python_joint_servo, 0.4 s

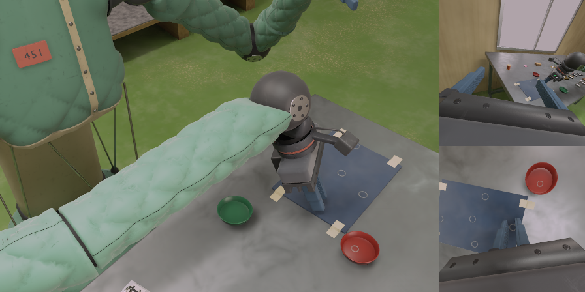R joints 87 16 -83 106 -110 84 56, 714 183 841, 32 21 -92, 55 -83 0, 15. L joints -6 45 49 138 -100 62 -3, 538 520 1023, 93 -35 -11, -36 -93 -2, 110. Torso joints 455. Camera 1034 -293 1501, -55 46 -70, 64 77 -1
right.servo_j([1.511, 0.286, -1.441, 1.852, -1.926, 1.470, 0.973])
right.gripper.move(0.015)
left.servo_j([-0.104, 0.781, 0.851, 2.416, -1.750, 1.090, -0.053])
left.gripper.move(0.110)
torso.move(0.455)

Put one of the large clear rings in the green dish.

right.servo_j([1.532, 0.295, -1.419, 1.864, -1.897, 1.491, 0.972])
right.gripper.move(0.014)
